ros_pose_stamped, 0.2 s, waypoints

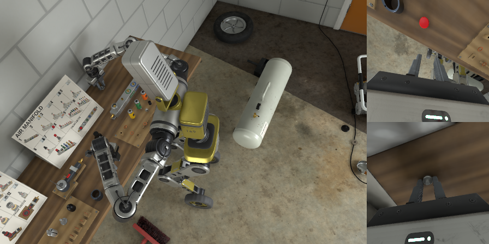R 590 -248 821, 0 0 -100, -33 -94 0, 25. L 271 279 958, 0 0 -100, 0 -100 0, 32. Base. Camera -302 704 2234, 20 -47 -86, -97 -20 -12
right_pose: {position: {x: 0.5897, y: -0.2478, z: 0.8212}, orientation: {x: -0.986, y: 0.169, z: -0.001, w: 0.001}}
right_gripper: {position: 0.0255}
left_pose: {position: {x: 0.2709, y: 0.2789, z: 0.9576}, orientation: {x: -1.000, y: -0.001, z: -0.001, w: 0.001}}
left_gripper: {position: 0.0320}
base: {forward: 0.0000, left: 0.0000, turn_left: 0.000}

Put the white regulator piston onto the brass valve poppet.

right_pose: {position: {x: 0.5890, y: -0.2470, z: 0.8212}, orientation: {x: -0.986, y: 0.169, z: -0.001, w: 0.001}}
right_gripper: {position: 0.0005}
base: {forward: -0.0001, left: 0.0000, turn_left: 0.000}
